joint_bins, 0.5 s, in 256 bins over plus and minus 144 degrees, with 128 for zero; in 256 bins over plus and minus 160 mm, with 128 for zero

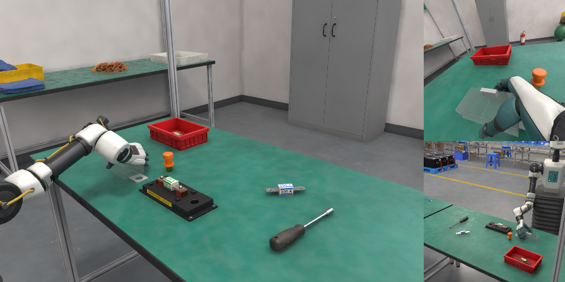R joints 20 -1 87 30 -55 26, 602 -110 37, 19 72 -67, 97 -26 0, 92, tips 15 -8 124, 21 96 126, 4 101 125, -13 101 122, -28 104 102. Torso joints 351. Base. Camera -160 -979 513, 78 52 -35, 54 -84 -4

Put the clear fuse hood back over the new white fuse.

128 128 128 128 128 128 197 128 136 128 128 122 128 128 121 128 128 122 128 128 128 128 128 128 128 128
